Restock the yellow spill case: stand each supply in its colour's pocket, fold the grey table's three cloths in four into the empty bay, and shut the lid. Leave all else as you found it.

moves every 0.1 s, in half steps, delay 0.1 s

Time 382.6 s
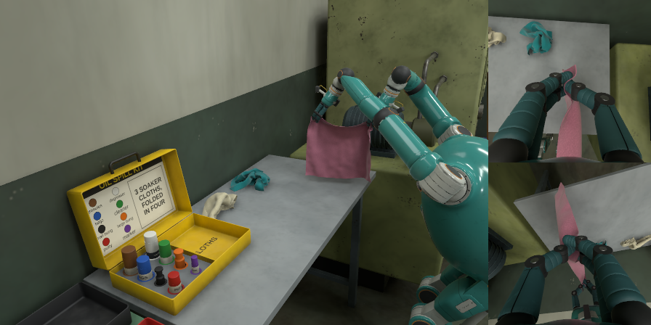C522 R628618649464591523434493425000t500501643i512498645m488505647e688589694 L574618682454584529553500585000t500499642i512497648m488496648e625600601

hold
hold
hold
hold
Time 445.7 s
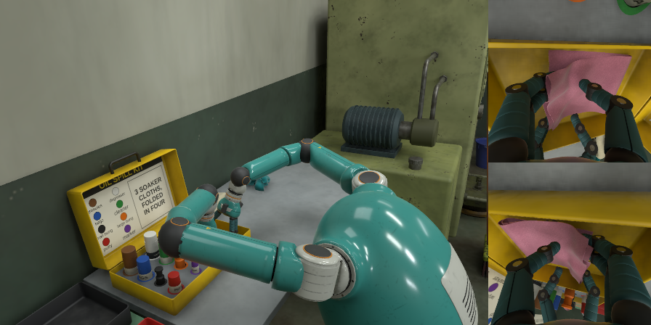C522 R464687552461591484582526449028t500477645i512522647m488522647e552626599 L452687533483596521418474551028t500523645i512478646m488478647e452620447

R506484495t500499500 L508486497i500499500m500499500
R506482495499500498500i500501500 L508484497499500498500e503482498
R509484495t500499500i500501500m500501500 L509482495t500501500m500499500e503482498
R511484494e504482499 L511482491
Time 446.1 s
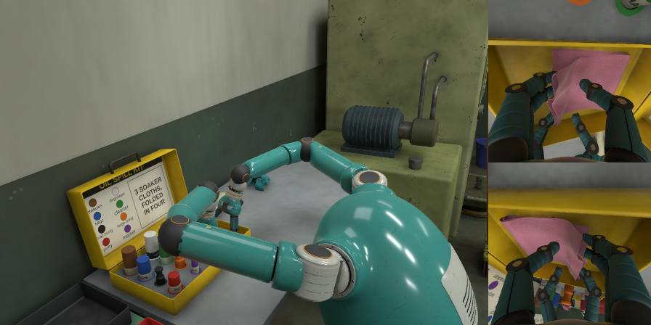C522 R465683551462591483582525448030t500476645i512523647m488523647e552624599 L453683533484597520418475551030t500524646i512477646m488477647e453617447

R512482493i500501500e508482501 L513482490i500499500
R514478492 L512478493
R515476493 L514476492
R513466494501500502500 L514468492503500500500
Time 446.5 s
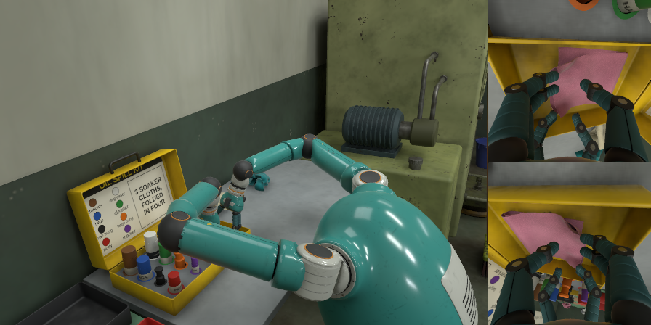C522 R468679550462591483582525448032t500475646i512524647m488524647e554621600 L456679531484597520418475551031t500525646i512476646m488476646e453614445

R515458496502500503500 L511458491506502501500
R515452496504500505500 L513452490507502502500
R515452496504500505500 L513452490505502503500
R516452498502500503500 L511452491505500503500
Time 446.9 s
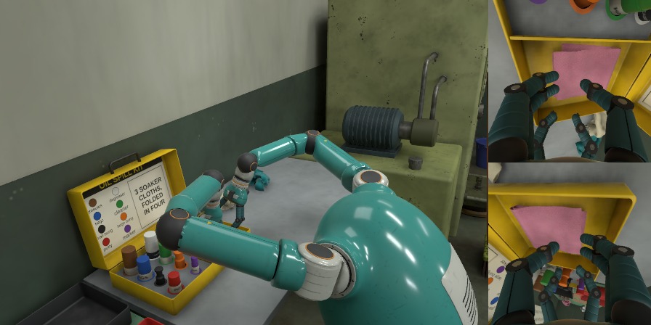C522 R471669549459590485581528449032t500475646i512524647m488524647e557616600 L459669529483595524419472551032t500525646i512476646m488476646e453610441

R515456496502498503500 L509456493504500502500
R509468498 L508468494503502500500
R504480499501500502500e510484500 L505480496503502500500
R503492500 L502490499
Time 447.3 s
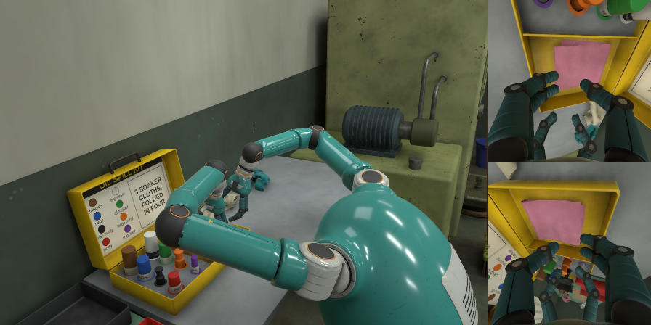C522 R474661548458589486581531450032t500475646i512524647m488524647e560612600 L460661527481594527420469551032t500525646i512476646m488476646e454607438

hold
hold
hold
hold
hold
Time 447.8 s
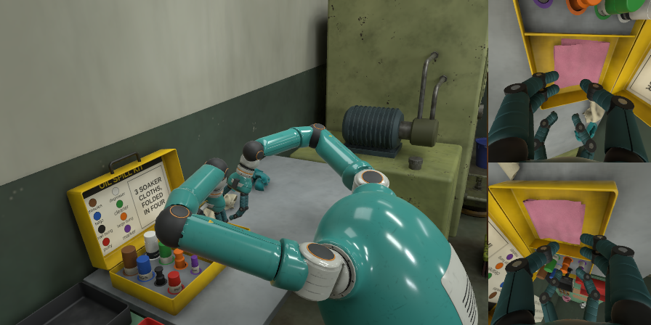C522 R474660548457589487581531450032t500475646i512524647m488524647e560612600 L460660527481594528420469551032t500525646i512476646m488476646e454607438

hold
L502502499
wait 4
B500497500
B500492500
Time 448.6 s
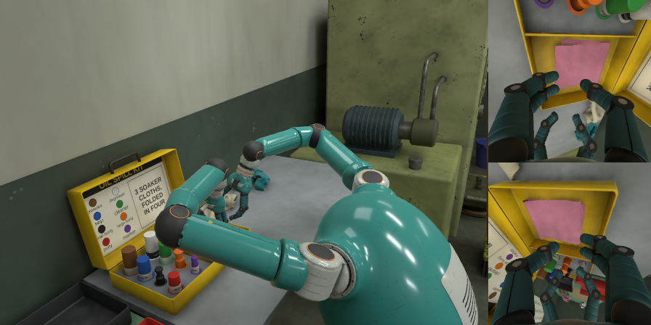C522 R474660548457590487581531450032t500475646i512524647m488524647e560612600 L461660527481594528420469551032t500525646i512476646m488476646e454607438

B501488500
B501484500
B500480500
B500477500
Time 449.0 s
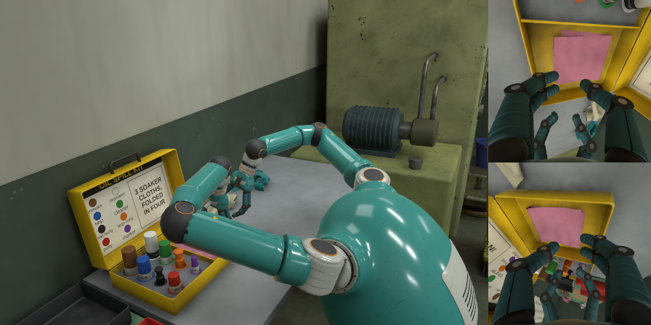C522 R478661554457590487581531450032t500475646i512524647m488524647e564612606 L464661533481594528419469551032t500525646i512476646m488476646e458607444

B501474500
B501472500
B501469500
B501467499
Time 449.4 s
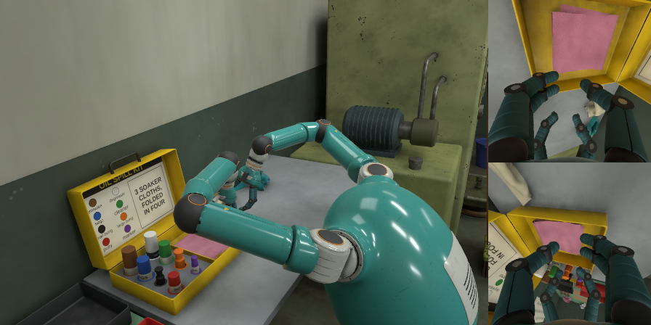C522 R484660565457590487581531450032t500475646i512524647m488524647e570612617 L470661544481594528420469551032t500525646i512476646m488476646e464607455

B500465499
B500464500
B501463500
B501463500
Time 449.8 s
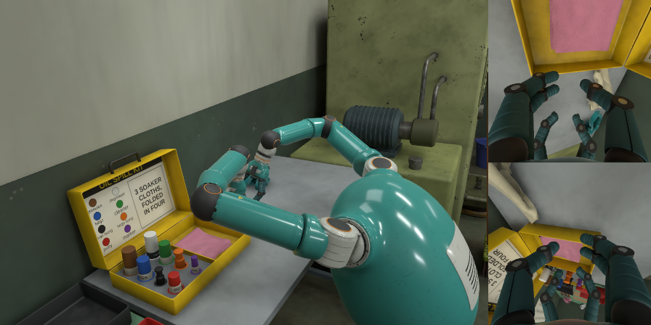C522 R492660579457589487581531450032t500475646i512524647m488524647e578612631 L479660558481594528420469551032t500525646i512476646m488476646e472607469

B501463500
B501463500
B501464500
B501465500
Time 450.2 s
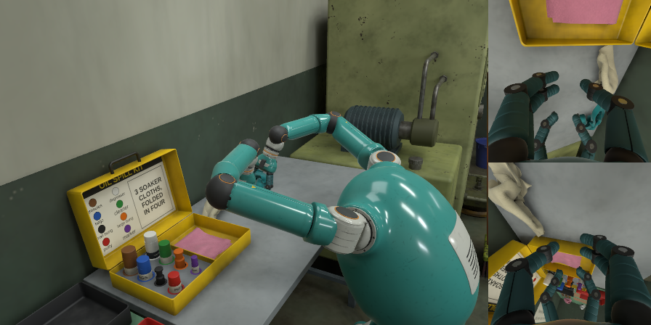C522 R501660593457589487581531450032t500475646i512524647m488524647e586612645 L487660572481594528420469551032t500525646i512476646m488476646e480607483

B501466500
B501469499
B501472499
B500475500
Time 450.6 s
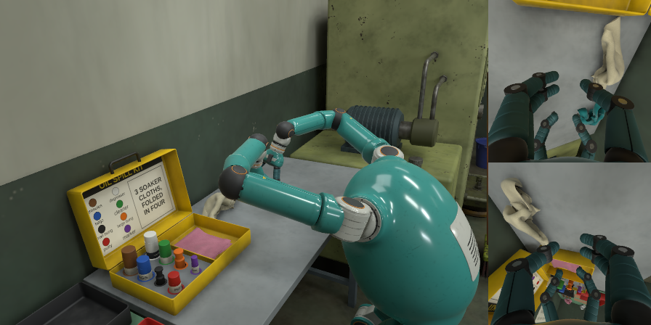C522 R508660606457589487581531449032t500475646i512524647m488524647e594612657 L494660585481594528420469551032t500525646i512476646m488476646e487607496

B500477500
B500480500
B501484500
B501488500
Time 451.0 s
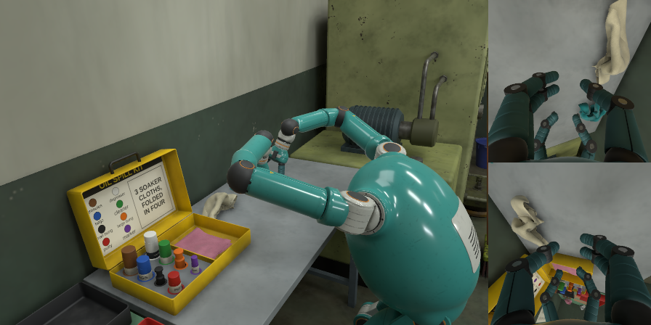C522 R513660613457589487581531449032t500475646i512524647m488524647e598612665 L499660592481594528420469551032t500525646i512476646m488476646e492607503

B500492500
hold
hold
hold
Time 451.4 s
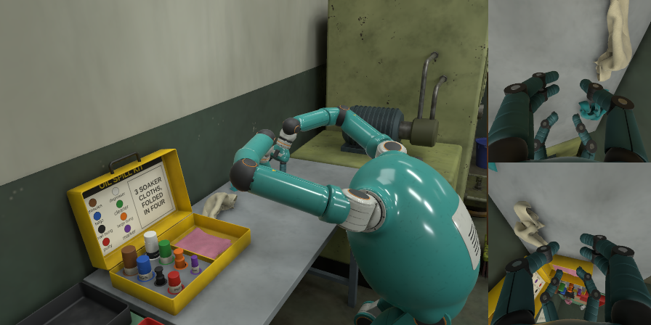C522 R514660615457589487581531449032t500475646i512524647m488524647e599612666 L500660594481594528420469551032t500525646i512476646m488476646e493607505

hold
hold
hold
hold
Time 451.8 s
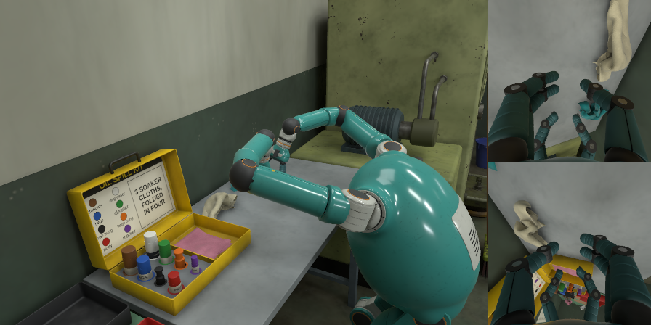C522 R513660615457589487581531449032t500475646i512524647m488524647e599612666 L500660594481594528420469551032t500525646i512476646m488476646e493607505

hold
B503503500
B510510500
B519518500
B525523501
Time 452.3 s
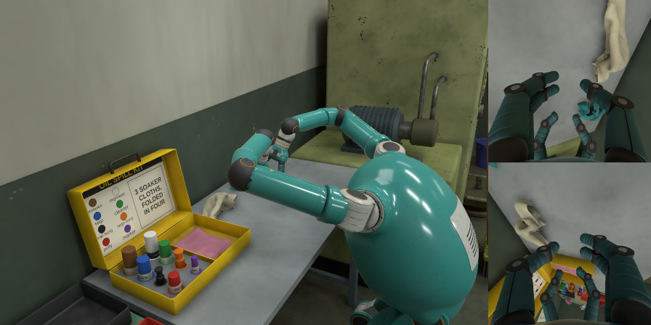C522 R509660614457589487580531449032t500475646i512524647m488524647e594612665 L495660593481594528420469551032t500525646i512476646m488476646e487607504

B526524501
B521520500
B511511500
hold
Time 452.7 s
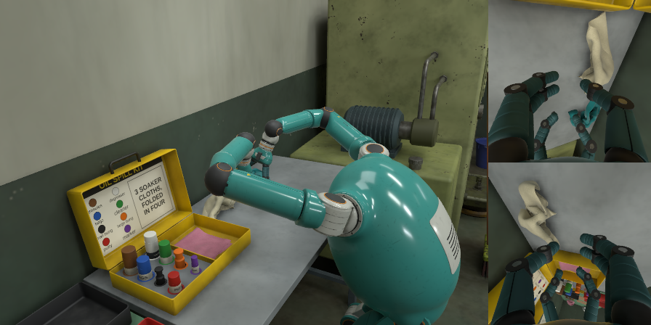C522 R494661611458590487581531450032t500475646i512524647m488524647e581612663 L481661590482594528419469551032t500525646i512476646m488476646e475607501

hold
hold
hold
hold
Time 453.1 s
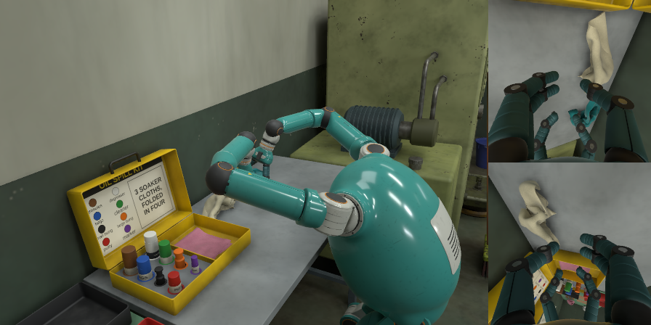C522 R496660611457589487581531450032t500475646i512524647m488524647e582612663 L482660590481594528420469551032t500525646i512476646m488476646e476607501

hold
hold
R498502501499504498500 L502500496
R494504502499508496500t500499500i500501500m500501500 L504500492501498502500
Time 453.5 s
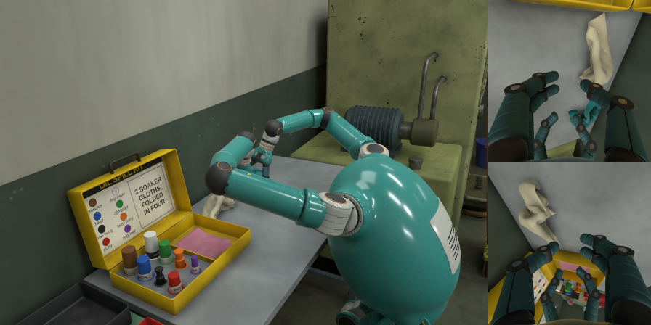C522 R496661611458590487580530449032t500475646i512524647m488524647e581612663 L483660590481594528420469551032t500525646i512476646m488476646e476607501

R490506503497516492500 L508498484503496500500
R488508504494522489500t500499500m500501500 L510496477503496500500
R487508506493524488500t500499500 L513496474503496500500
R485508507493524485500t500499500i500501500m500501500 L513496474504496502500
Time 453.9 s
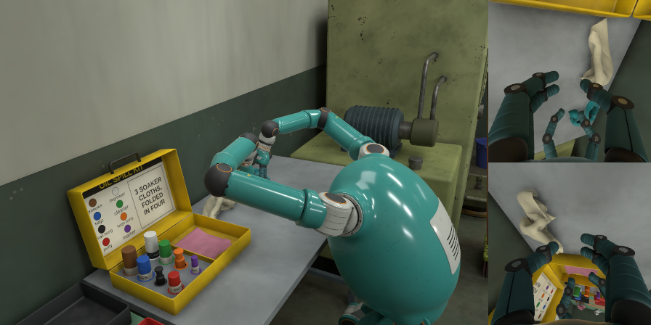C522 R493663612464593489572521434034t500474646i512525647m488525647e577612661 L485660584479593530418467547032t500525646i512476646m488476646e475607496

R485510507493526485500 L512498473504496502500
R485510507494526487500t500499500i500501500m500501500 L512496473502496503500
R485510507493526488500 L515496473501496502500
R485512507493526488500t500499500i500501500m500501500 L515496473503496500500
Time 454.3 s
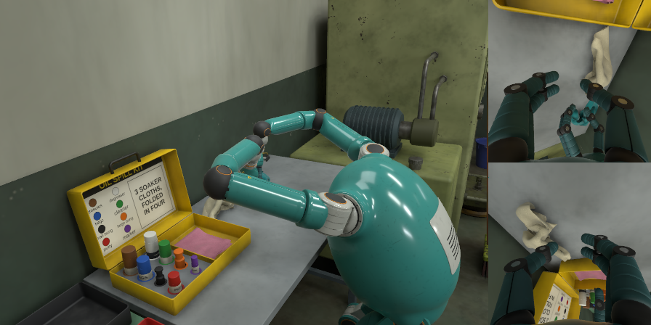C522 R490664614471595490561511422035t500473646i512526647m488525647e572612658 L487659579477592531418465544032t500525646i512476646m488476646e476606491

R485514507494526487500 L513496474504496502500
R485512507494524487500e480496485 L511498476504496502500
R491506502497514492500e487496490 L507498487e497510490
Re496498498 Le490528503
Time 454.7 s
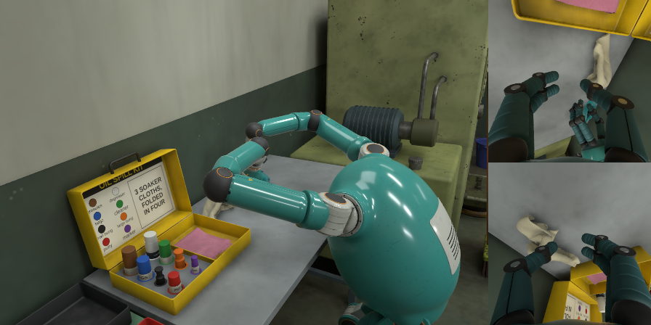C522 R488667615478597491548503413037t500473646i512526647m488526647e567612655 L490658574475591533417462541032t500525646i512476646m488476646e476606486

L500502500e486540511
L500502500e486546514
Le487546516
Le488546517
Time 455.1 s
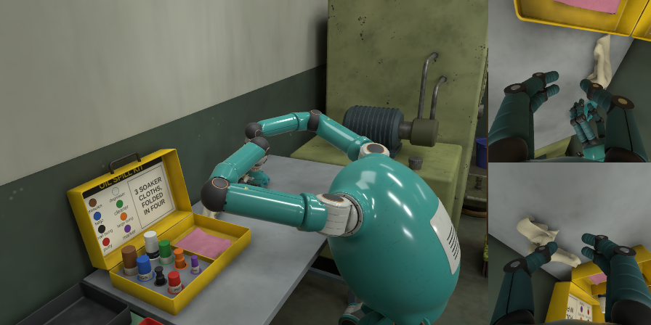C522 R488667615478597491548503413037t500473646i512526647m488526647e567612655 L490658574475591533417463541032t500525646i512476646m488476646e473616489

R494502502498506497500t500499500i500501500m500501500 L503498495500498500500e492530509
R489510506495518491500 L509500485501496502500e496512495
R487510506494524489500 L511496479506496501500e501500482
R485514504498526491500 L514498476508498497500
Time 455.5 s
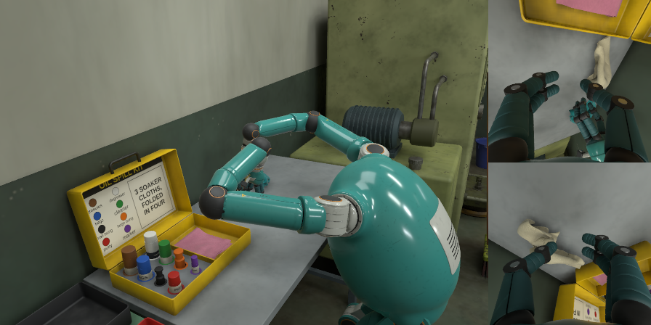C522 R486668616482598490539498408038t500472646i512527647m488527647e565613653 L491658572474590534416462538032t500525646i512476646m488476646e472620488

R484518505499528493500 L515498478509498495500
R484518505499526493500 L514496479509498495500
R485518507499526493500 L512496480511500494500
R484518505501526492500 L514498482511500494500
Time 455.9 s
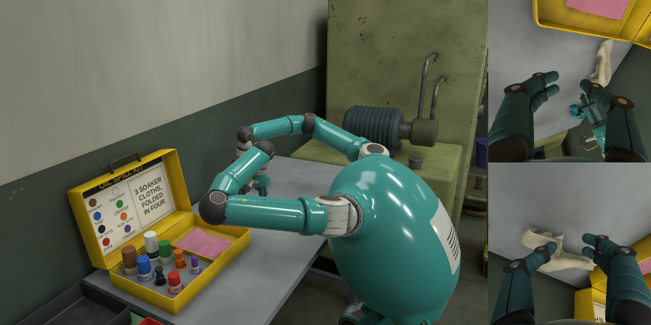C522 R482673617486599493516496401038t500472646i512527647m488527647e560615650 L495657567478588541414462534032t500525646i512476646m488476646e473621480

R484520505501528492500 L515498480510498497500
R484520505501528494500 L515498480510498497500
R484520505501526494500 L514496482511498494500
R484520505499526493500e478504479 L514496482511500494500
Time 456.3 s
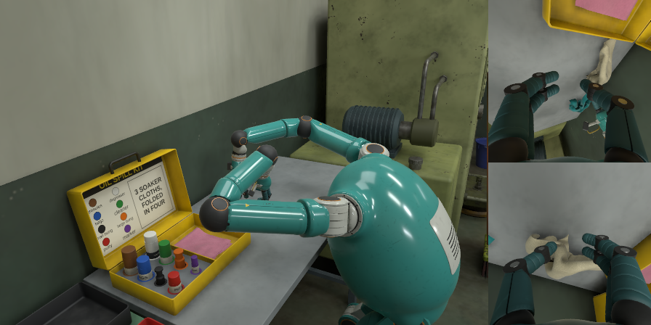C522 R479677618491600496495496400038t500472646i512527647m488527647e555617646 L498656563480585548412462530032t500525646i512476646m488476646e474621472

R482520504499526493500 L516498485509502495500e500524477
R482516504501524494500 L516498485509500495500e488576504
R488516504501520494500 L513498490506502498500e476622547
R491508505500514497500 L510494497504504502500e479650599
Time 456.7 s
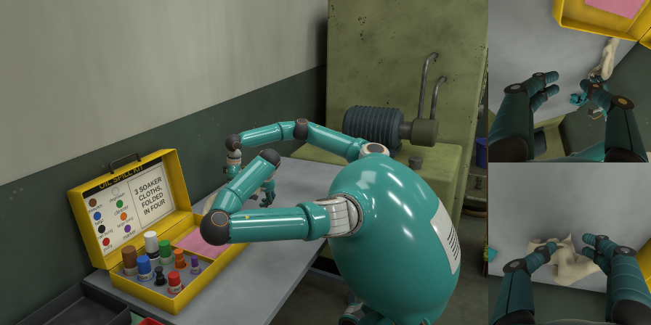C522 R476680619494600497480496402038t500472646i512527647m488527647e551618642 L501655560482583553412462529032t500525646i512476646m488476646e472635473

R495508504500508497500 L502498496504498499500e498666629
L495500494502494496500e511622598
L496504495500496497500e511550543
hold
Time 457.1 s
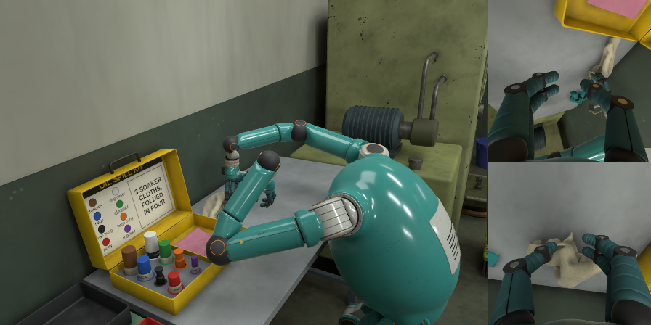C522 R475681620496600497476496403038t500472646i512527647m488527647e550619641 L501655559483582555411464527032t500525646i512476646m488476646e473660491

hold
hold
hold
R500502500500504500500t500501500
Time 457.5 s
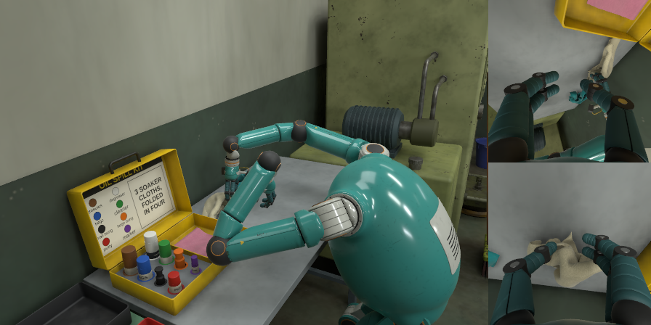C522 R475681620496600497476496403038t500472646i512527647m488527647e550619641 L501655559482582555411463526032t500525646i512476646m488476646e473660491

R500506497500508500500t500502499i500498499m500498499
R502510496499514498500t500501500i500499500m500499500
R503512495498518497500
R503514495498520497500t500504499i500497499m500497499
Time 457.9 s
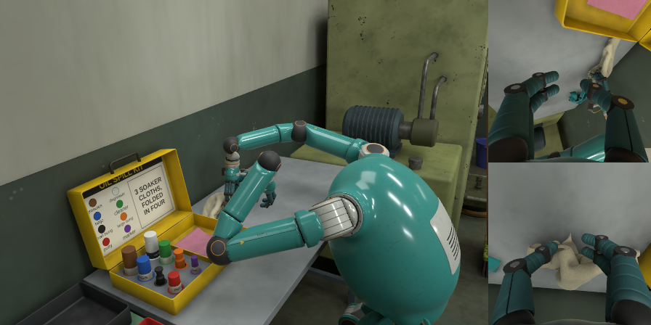C522 R476684619497600497465496406036t500473646i512526647m488526647e550620641 L501655559482582555411463526032t500525646i512476646m488476646e473660491

R502514493499522498500t500503500i500497500m500497500
R502516493499522498500t500506499i500495499m500495499
R502518496498518497500t500500501i500499500m500499500
R500520497t500499500
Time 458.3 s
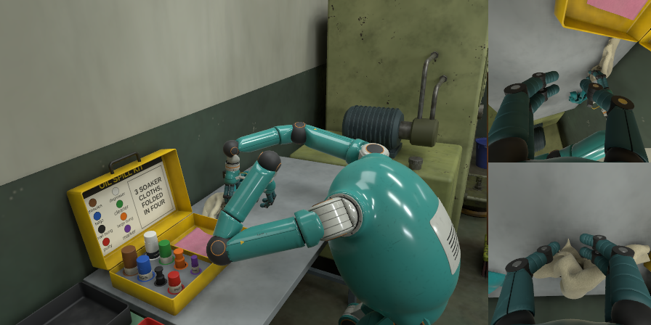C522 R476687618498600496452495413029t500477645i512522646m488522646e549621640 L501655559482582555411463526032t500525646i512476646m488476646e473660491

R497518500500502500500
R496516501
R494514505
R489510506
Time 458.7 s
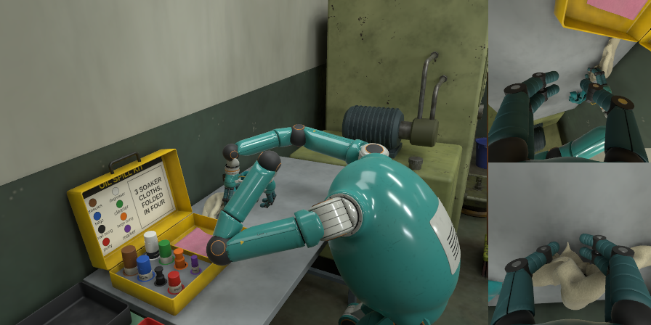C522 R475690618498600496452495413030t500476645i512523646m488523646e549624640 L501655559482582555411463526032t500525646i512476646m488476646e473660491

R486506508
R486504508
R489502506
R492500503
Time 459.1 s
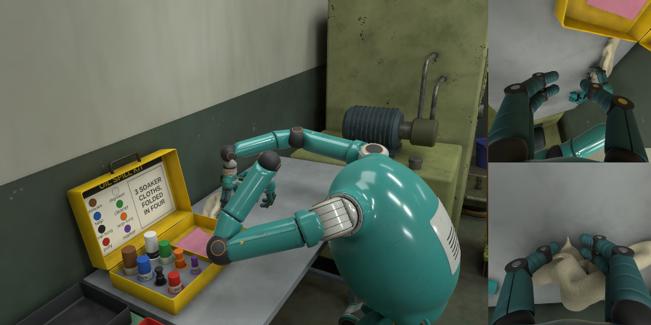C522 R473692619498600496452495413030t500476645i512523646m488523646e547625638 L501655559482582555411463526032t500525646i512476646m488476646e473660491

R495500504t500504499i500498500m500498500
R497500502t500507498i500495499m500495499
Rt500508498i500494499m500494499
Rt500505499
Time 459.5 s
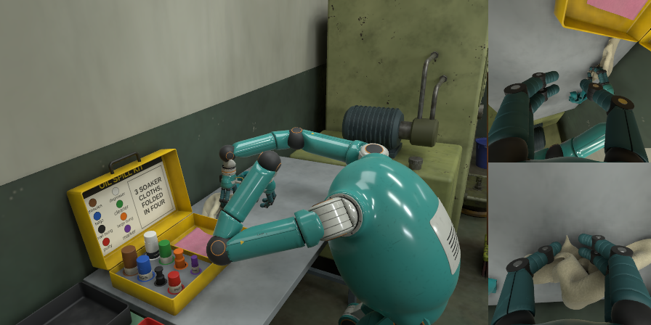C522 R472692620498600496452495413021t500481644i512519646m488519645e546626637 L501655559482582555411463526032t500525646i512476646m488476646e473660491

Rt500501500i500498500m500498500
Rt500499501
Rt500493502i500506501m500506501
Rt500493502
R500502500m500505501
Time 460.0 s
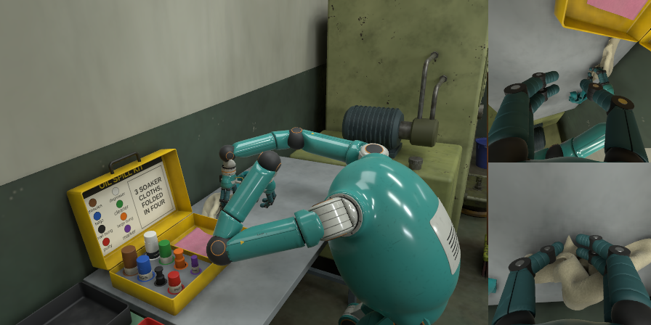C522 R472691620498600496452495413023t500479645i512520646m488520646e546626637 L501655559482582555411463526032t500525646i512476646m488476646e473660491

R498502501
R496504501
R496504501
R498506501
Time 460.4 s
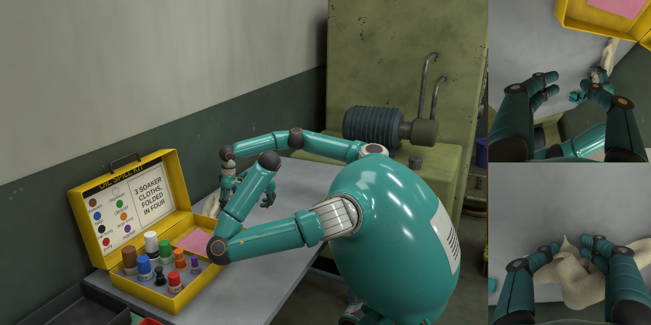C522 R471692620498600496451495413030t500476645i512523646m488523646e546626637 L501655559482582555411463526032t500525646i512476646m488476646e473660491

R498506501
hold
R498506501
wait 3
Rt500498500
R500504500
Rt500498501
R498502501
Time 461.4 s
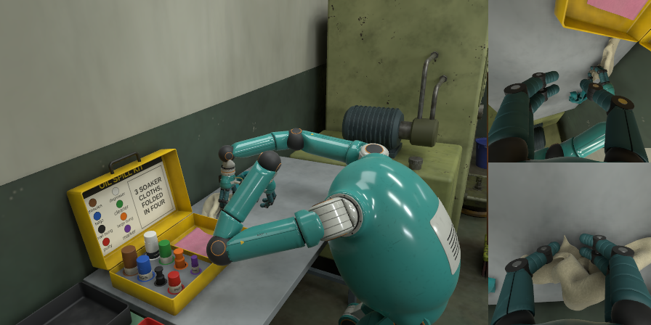C522 R471692620498600496451496413030t500476645i512523646m488523646e546626637 L501655559482582555411463526032t500525646i512476646m488476646e473660491

Re500492497
hold
hold
hold
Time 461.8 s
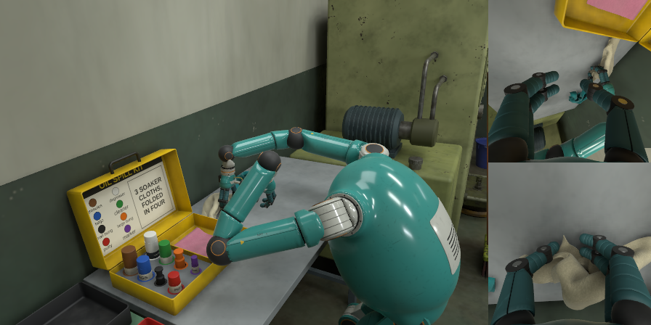C522 R471692620497600496452496413030t500476646i512523646m488523646e546625636 L501655559482582555411463526032t500525646i512476646m488476646e473660491

Rt500504500i500497500m500496500
Rt500505500i500496500m500495500
Rt500505500m500495500
Rt500505500i500496500m500495500
Rt500505500i500496500m500495500
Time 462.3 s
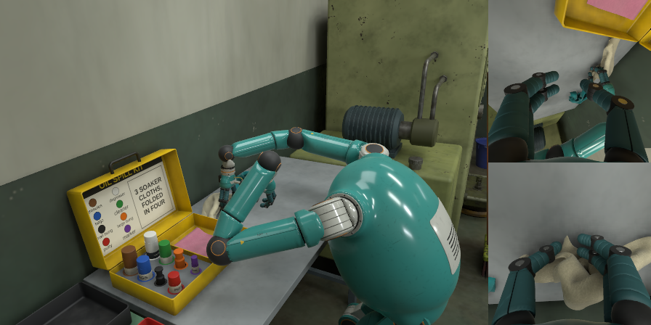C522 R471692621497600496452496413021t500481646i512519646m488517647e546625636 L501655559482582555411463526032t500525646i512476646m488476646e473660491

Rt500505500i500496500m500495500
Rt500505500i500496500m500495500
Rt500505500i500496500m500495500
Rt500505500i500496500m500495500
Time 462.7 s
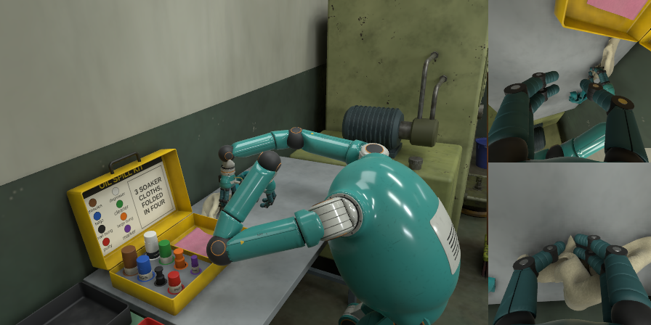C522 R471692621497600496452496413010t500486646i512514646m488512647e546625636 L501655559482582555411463526032t500525646i512476646m488476646e473660491

Rt500505500i500496500m500495500
Rt500505500i500496500m500495500
Rt500505500i500495500m500495500
Rt500505500i500495500m500495500
